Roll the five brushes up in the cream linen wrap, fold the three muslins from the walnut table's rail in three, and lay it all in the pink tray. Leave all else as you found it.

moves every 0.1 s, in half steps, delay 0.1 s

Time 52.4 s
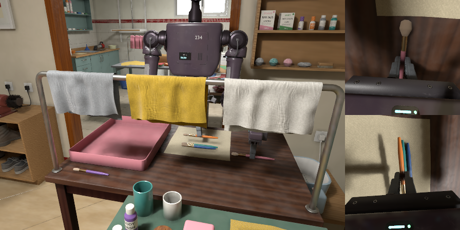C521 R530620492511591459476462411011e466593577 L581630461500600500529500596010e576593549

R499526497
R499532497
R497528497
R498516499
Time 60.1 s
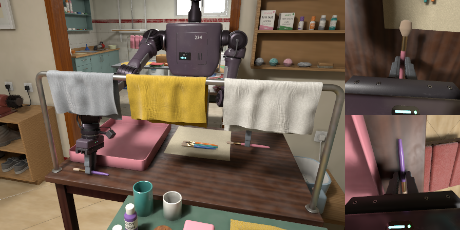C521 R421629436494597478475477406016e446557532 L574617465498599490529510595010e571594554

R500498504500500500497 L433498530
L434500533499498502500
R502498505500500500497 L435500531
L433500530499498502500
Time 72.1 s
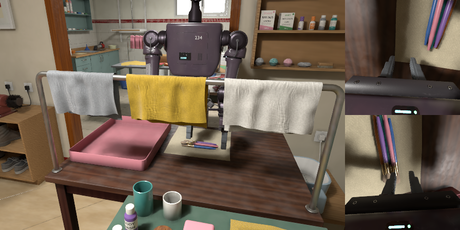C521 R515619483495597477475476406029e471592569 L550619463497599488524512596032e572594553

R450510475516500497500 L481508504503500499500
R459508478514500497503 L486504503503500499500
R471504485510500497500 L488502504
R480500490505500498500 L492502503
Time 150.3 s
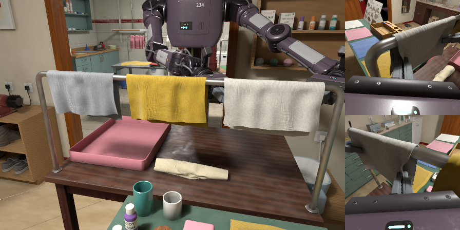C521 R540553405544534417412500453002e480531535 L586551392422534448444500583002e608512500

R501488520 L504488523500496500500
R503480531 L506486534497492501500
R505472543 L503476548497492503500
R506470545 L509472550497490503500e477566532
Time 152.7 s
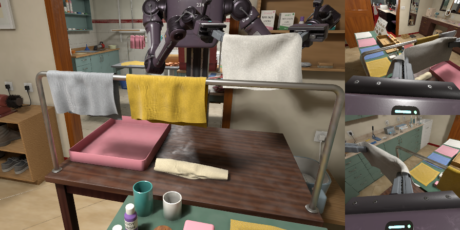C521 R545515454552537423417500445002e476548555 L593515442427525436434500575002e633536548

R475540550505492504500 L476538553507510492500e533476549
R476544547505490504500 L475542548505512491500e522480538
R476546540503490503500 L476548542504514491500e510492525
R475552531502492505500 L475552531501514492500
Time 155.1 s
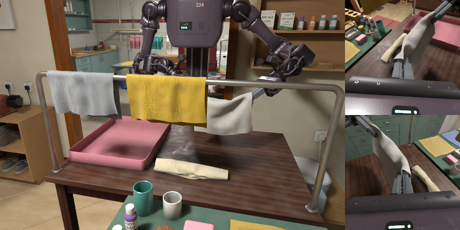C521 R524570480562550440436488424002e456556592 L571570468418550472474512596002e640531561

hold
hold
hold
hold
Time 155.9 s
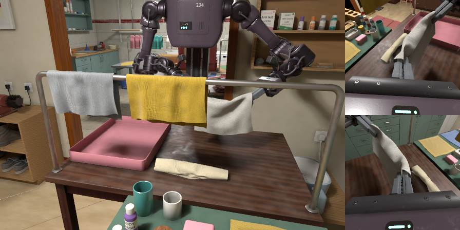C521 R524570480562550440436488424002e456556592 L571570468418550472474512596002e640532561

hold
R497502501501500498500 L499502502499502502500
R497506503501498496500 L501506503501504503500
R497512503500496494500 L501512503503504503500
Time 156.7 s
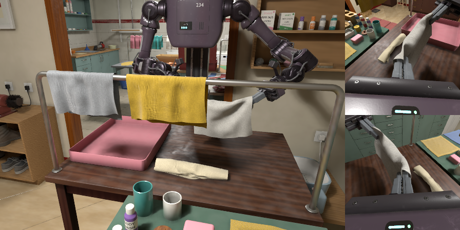C521 R524574480566547442438492422002e455556592 L572574468415547477478508597002e639531557

R497520503501496492500 L501520503504506506500
R495520502501496492500 L501518503504506506500
R495518502501496492500 L501518503505506504500
R494516504502496494500 L503516503505506504500
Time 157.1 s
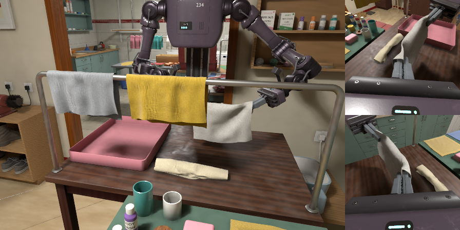C521 R524579480571543444439496421002e455556592 L572579467412543483482504598002e639531552

R495512502501498496500 L504512501503504503500e500490477
R497508503501498496500 L502508501501502503500e505486481
R499506504 L501504503502502501500e506490485
L503502503e504494491
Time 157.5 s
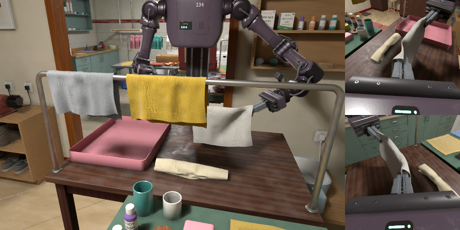C521 R523582480574541446441500419002e455555591 L573582467410541487486500599002e639530548

L501500503500500500500
hold
hold
hold
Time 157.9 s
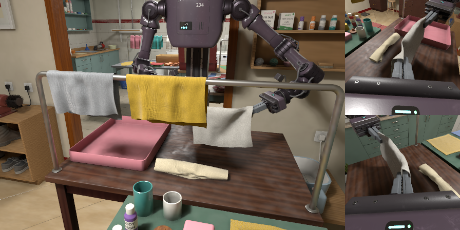C521 R524583480574541446441500419002e455556591 L573583467409541488486499599002e639529547

hold
hold
hold
hold
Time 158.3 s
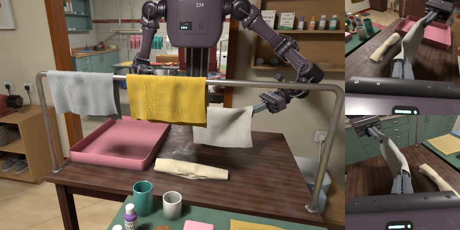C521 R524583480574541446441500419002e455556591 L573583467409541488486499599002e639529547

hold
hold
hold
hold
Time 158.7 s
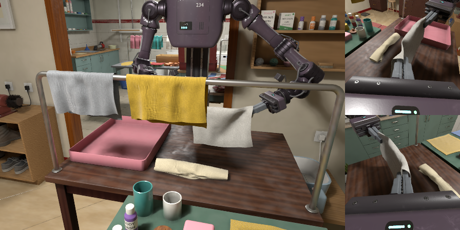C521 R524583480574541446441500419002e455556591 L573583467409541488486499599002e639529547

hold
hold
R497504507 L500502506
R498510510 L501510509
R499518513 L501516513499500497500
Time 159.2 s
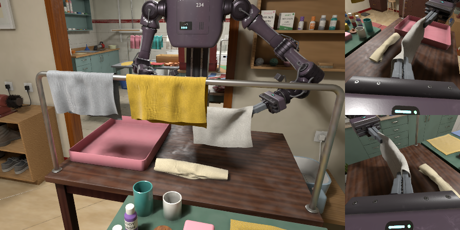C521 R524583480574541446441500419002e455556591 L573583468409541488486499599002e639529547

R501524515501500503500 L503522516500500496500
R500526511 L502526511500500496500
R499528504500500504500 L499528504497500497500
R497528492498498506500 L497528492495502496500
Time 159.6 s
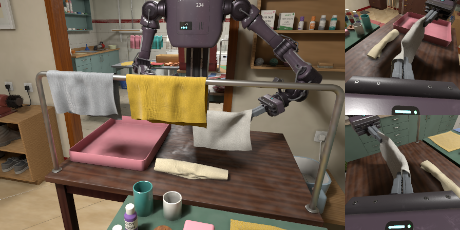C521 R524588482574542447441500419002e455556592 L573588470410542488487500599002e639530548

R494526483497498507500 L495526485496502494500
R491524478499498508500 L493522478496502494500
R491522478499498508500 L492520476494502493500
R491520478498498506500 L492520476495502492500
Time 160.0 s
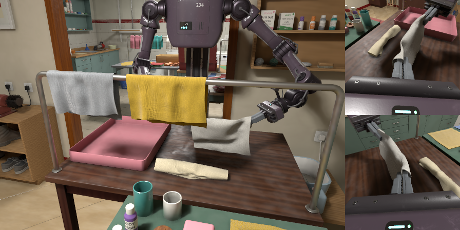C521 R523594478572545447443496418002e455556588 L572595466411545488488503599002e636531543

R491518478498498506500 L493520478497502492500
R491518478499498508500 L494518476496500494500
R491520478499500508500 L492518476494500493500
R490520475499500508500 L492520476494502493500
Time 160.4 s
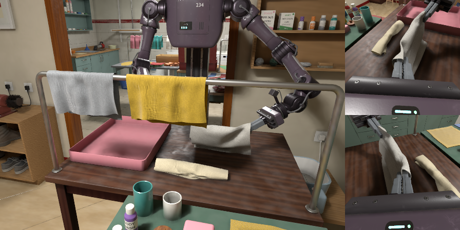C521 R522599473571548448444492417002e455555582 L571599460413548487490507599002e632532537

R490520475499498508500 L494518476496502494500
R490520475499498508500 L492518476497500492500
R490520477500500506500 L493518474497500492500
R490518477500500506500 L494518476496502494500
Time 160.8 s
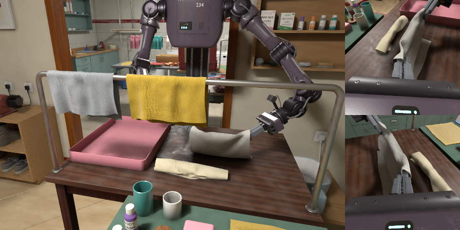C521 R521604466568552448446488417002e456554575 L569604454416552487491511599002e628532530

R492518476497500507500 L494518476494502493500
R490516475499500508500 L493516474494500493500
R488514474499500508500 L493514474494498493500
R489514472499502508500 L494512472495498492500
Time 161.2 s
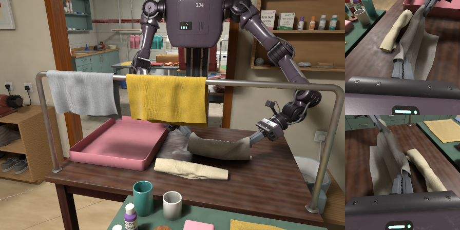C521 R519609460566555448447485417002e457552568 L568609448417555486493515599002e622532523

R489514472499502508500 L492512471497498492500
R489512472497502507500 L492512471496498494500
R490512470497502507500 L491512473494498493500
R490512470499502508500 L491512473494498493500
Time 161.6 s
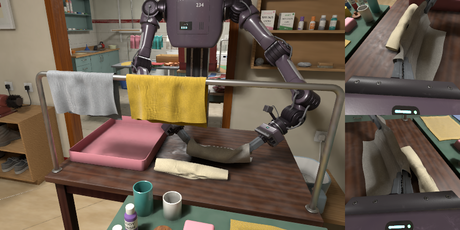C521 R517612453562557447447481417002e459550561 L566612441420558483492518598002e615530516

R489512472499502508500 L493512474494498493500
R490512477499500508500 L493510478496498494500
R491508484498500506500 L496506483496500494500
R493504489498502506500 L496502488498500495500
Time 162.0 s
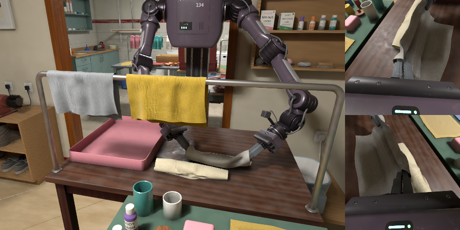C521 R516615447559560446448478418002e461546554 L564616434423560480492522597002e606527508

R496502494 L498498495
R496500499 L500496500499498497500
hold
hold
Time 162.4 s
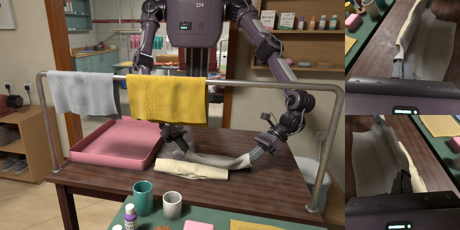C521 R515616444557561445448476418002e462545551 L564617431424562479492524597002e601525505

hold
R498494506499498502500 L498494510498502499500
R498492506497496503500 L498490512494504498500
R498490506494494504500 L498488512493506497500e527504514
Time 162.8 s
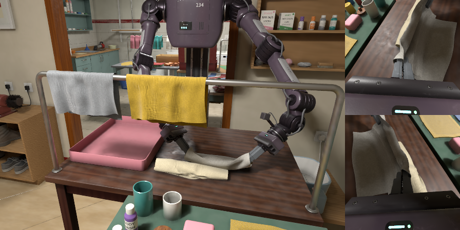C521 R515616444557561446449475418002e462545551 L564616431424562479493525597002e601525505

R501486509493492506500 L498484512493508497500e532504516
R501484509493492508500 L497482514490510498500
R499486508493492508500 L497480514488510498500
R500486506493490508500 L497480514489510496500
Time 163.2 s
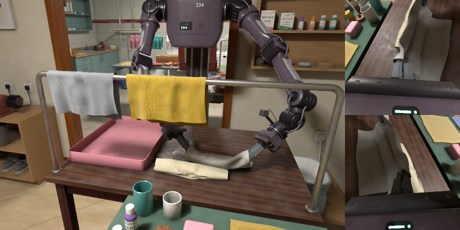C521 R515614445557561446455469417002e460546553 L564614433424562479500532595002e608527509

R502486507493488508500 L499484513491510496500
R500488506492490505500 L500488511490510498500
R499492508492490505500 L498490510490510498500
R501492509493490508500 L498490510490510498500
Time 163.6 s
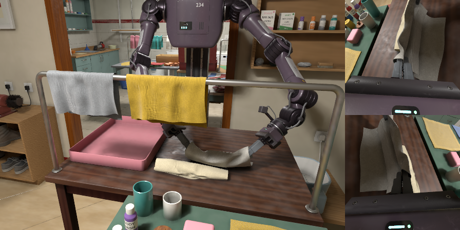C521 R516611446559561447463461415002e458545553 L564611434424562480508539592002e614527512

R501490509493490508500 L498490510490510498500
R501492509492490505500 L500490511488510498500
R499492508492490505500 L500490511489510496500
R499492508491490507500 L500490511491510496500
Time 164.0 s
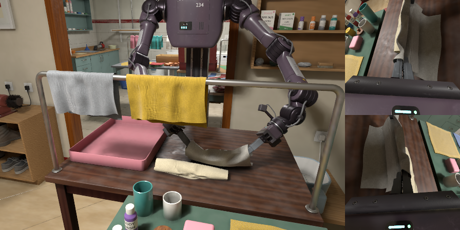C521 R516610447559561448472455415002e456545553 L564610435423561481516546587002e616527514

R499492508493490508500 L498490510490510498500
R501492509493490506500 L499490508490510498500
R501492509492490505500 L501492509490510498500
R499492508493492506500 L499492508490508498500
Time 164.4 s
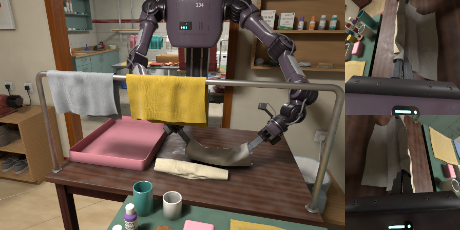C521 R517609448560561449481448416002e454545554 L564609437423561483523552582002e618526514

R498494506494494504500 L498492510493508497500
R499494504494494504500 L499492508494506498500
R499496504
R499496504
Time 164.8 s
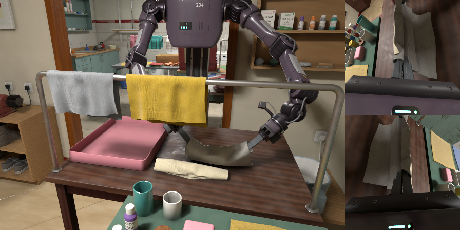C521 R517608449561561449487444418002e453544554 L564608437423562484528556578002e620525515

hold
R499498504
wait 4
R499498502
hold
R499498502
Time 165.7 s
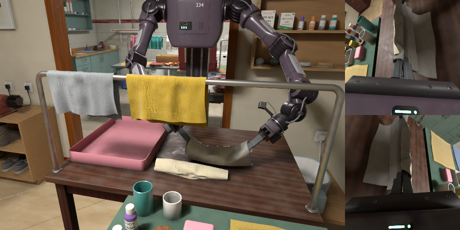C521 R517608449560561449487445418002e453544554 L564608437423561484528556578002e620525515

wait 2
R499492504503502497500 L500492506502498501500
R500488506507504494500 L500488506507496503500
R499484508508508490500 L501484509513492505500
R499480508511512487500 L499480508518488504500
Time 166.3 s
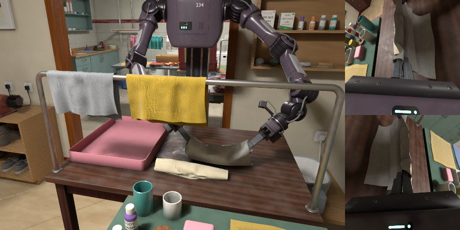C521 R517607449561561450485447417002e453544554 L565607438422561484526554580002e620525515

R498476510514512486500 L500478511519488505500
R499476508515514484500 L500478511519486507500
R501476509515514484500e512508509 L500478511519486507500
R501474509515514484500 L500476511521486508500
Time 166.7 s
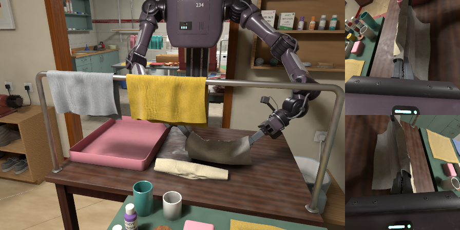C521 R517602450563560450471458414002e453546557 L565603439421560485515543589002e623525517

R499476508515514484500 L501476509521486508500
R499476508515514484500 L500476511521486506500
R501474509515514484500 L500478511521486506500
R500476511515514482500 L500476511521486508500
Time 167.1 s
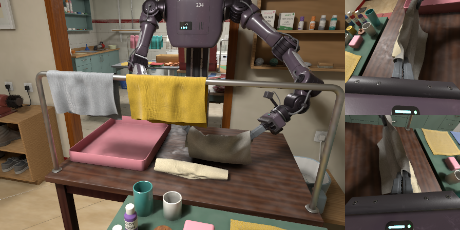C521 R517597452564558450457472414002e454548560 L565598440420558486503528596002e625525519

R501478509515514484500 L501478509521486508500
R500480506515514484500 L499480508521486506500
R500482506516514485500 L499482508521486506500
R498484506516514485500 L500484506521488506500
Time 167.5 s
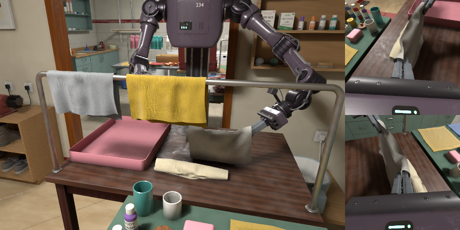C521 R518592453566555449445488417002e456550562 L566594442418556486491512599002e626526521

R498484506516512485500 L498486506521488506500
R500486506517512483500 L498484506521486506500
R500486504516514485500 L497484507521486506500
R500486506516512485500 L499484508522488504500
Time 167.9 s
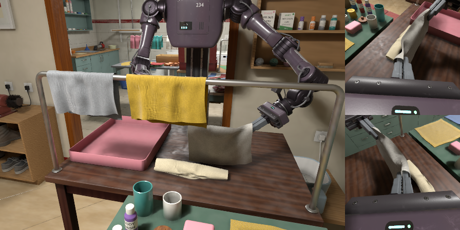C521 R517589454567554450437506423002e458550563 L566591442417554487481494598002e627526522

R500484506516512485500 L499486508522488504500
R500486504516514485500 L498484506521486506500
R499486504516514485500 L498486506521488506500
R498486506516512485500 L500486506521488506500
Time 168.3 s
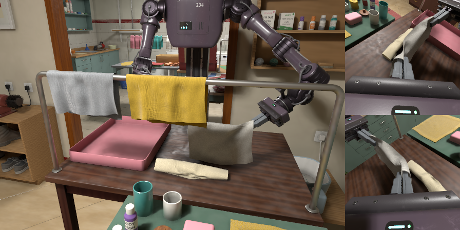C521 R518586454568553450431523431002e460551564 L566588443416553488472477593002e627527523

R500486506516512485500 L498484506521486506500
R500486504516514485500 L498484506521486506500e503494497
R498484506516514485500 L500484506521488506500e504492495
R498486506516512485500 L500484506522488504500e500498496
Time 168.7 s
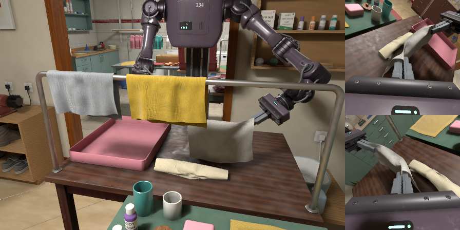C521 R518584455569552449428540443002e463552565 L566585443415552488464461584002e628527524

R500488504514510486500 L500486506520488503500e499498497
R499490504511508489500 L499488504516490504500e501494498
R498492506509506493500 L499492504509494504500e501494496
R499494504507504494500 L498494506506496502500e501496496
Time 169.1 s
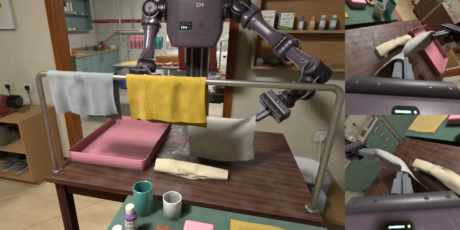C521 R518581455570550449429553454002e465552566 L566583444415550488459447574002e629526524

L498496506504498501500e500496496
R499496502500502500500 L499498504
hold
hold
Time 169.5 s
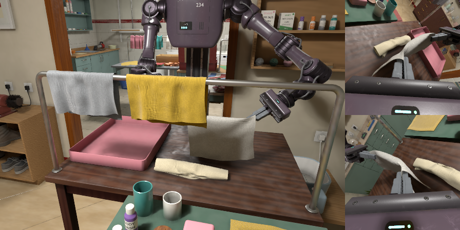C521 R518581455570550449429556457002e465553566 L566582444414550488458444572002e630525524

hold
hold
hold
hold
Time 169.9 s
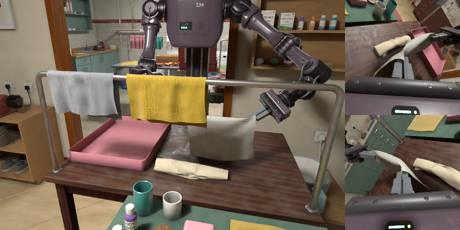C521 R518581455570550449429556457002e465553566 L566582444414550488458444572002e630525524

hold
hold
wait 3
R496502499501500498500 L498502499
R496506494 L498506495503498499500
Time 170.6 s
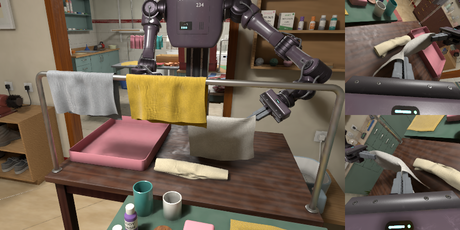C521 R518581455570550449429556457002e465553566 L566582444414550488458444572002e630525524

R495510490501502498500 L495510490
R494514487503504497500 L494514487502498501500
R497516492505502498500 L495516485503498499500
R497520501504502500500 L495518490504496500500
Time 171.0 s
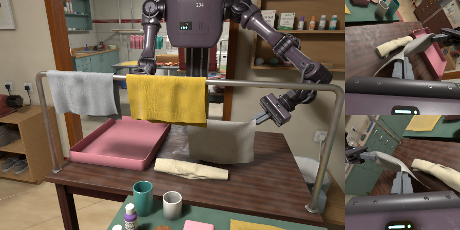C521 R517584452570550449430558459002e466552564 L566586441414550488457443570002e626525521

R500522511504502501500 L499522502505496498500
R502522518504502501500 L503524514504498495500
R502518522504502501500 L502522522
R503518525504502501500 L503520525503498497500
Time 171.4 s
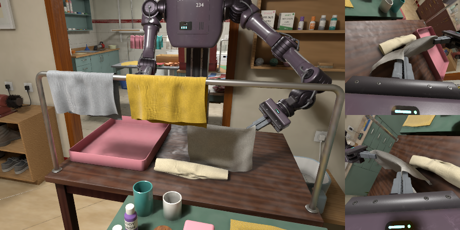C521 R518589454569552450429559462002e466552564 L566591441415552488455442567002e624526518

R504520523504502501500 L504518523503498497500
R502520522504500500500 L503518525503498497500
R502520522504500500500 L503520525503500497500
R504518523504502501500 L504518523501500496500
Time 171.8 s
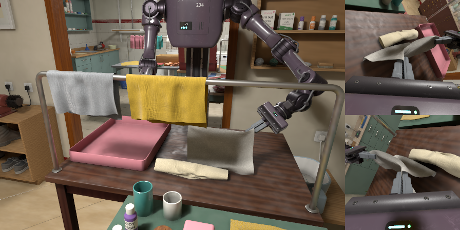C521 R519594459569554451428560464002e467554568 L567596446417554489453441565002e626528522

R504518523504502501500 L504518523501498496500
R504518523504500501500 L505518526503498497500
R504518523504500501500 L505520526
R502520522 L504520523503500497500
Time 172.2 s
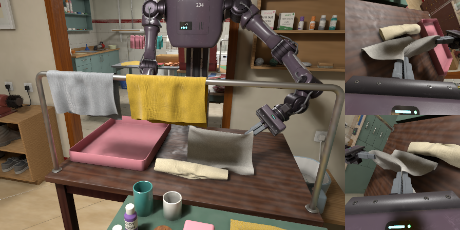C521 R520598463568556452427560467002e467555572 L568601450418556489451441564002e627529526

R502520522504502501500 L502518522
R502520522 L503518525503498497500
R504518523504500501500 L505520526503498497500
R504518523504500500500 L503518525503498497500
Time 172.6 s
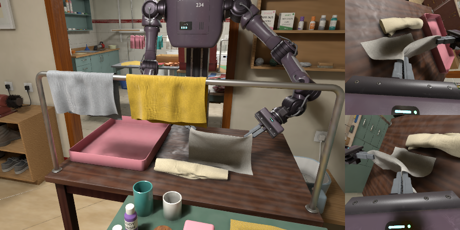C521 R521603468567558453426560469002e468556575 L569605455419558490449440562002e628530528

R502518522504502500500 L502518522
R502520522504502501500 L504520523501500496500
R504518523 L504520523503500497500
R502518522504500501500 L504518523503498497500
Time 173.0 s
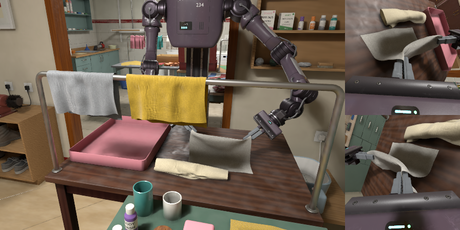C521 R522607472566560455426560471002e468557579 L570610460421560491448440561002e629532531

R502516518504502501500 L502516522503498497500
R503514516 L504512519
R501510513502500501500 L501508513501500498500
R499506508 L501504509
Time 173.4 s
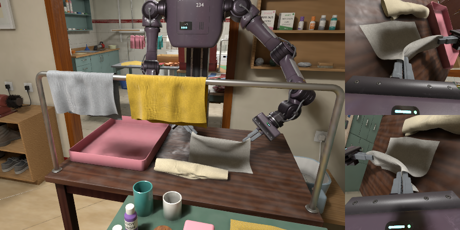C521 R523611476566561455425560473002e469557581 L571614463421561491446440559002e630533534

R498502506
hold
hold
hold
R499498502
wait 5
R499500497503502499500 L498500499503498499500
